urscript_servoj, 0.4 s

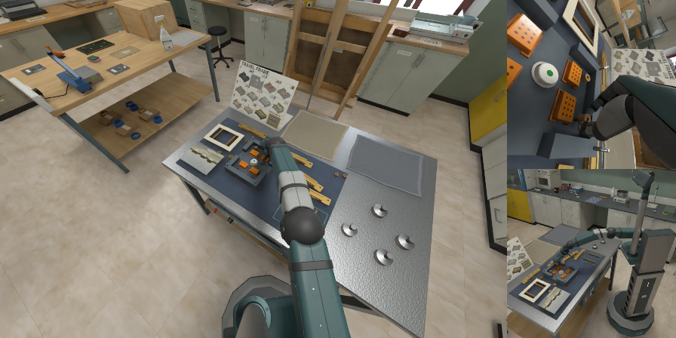R joints -88 76 35 27 -32, 95 810 65, 33 14 -94, -39 92 0, 6, tips 15 32 124, 16 60 125, 7 45 63. Torso joints 690. Base. Head 84 56. Camera -53 244 770, 6 56 -83, 99 -10 0
servoj([-1.5345, 1.3324, 0.6043, 0.4794, -0.5607])
rq_move(240)
set_thumb([0.015, 0.032, 0.124])
set_index([0.016, 0.060, 0.125])
set_middle([0.007, 0.045, 0.063])
set_torso([0.690])
set_base([0.000, 0.000, 0.0000])
set_head([1.4658, 0.9784])

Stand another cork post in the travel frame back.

servoj([-1.5359, 1.3460, 0.5917, 0.4859, -0.5594])
rq_move(255)
set_thumb([0.016, 0.039, 0.123])
set_index([0.017, 0.053, 0.123])
set_base([0.000, 0.000, 0.0005])
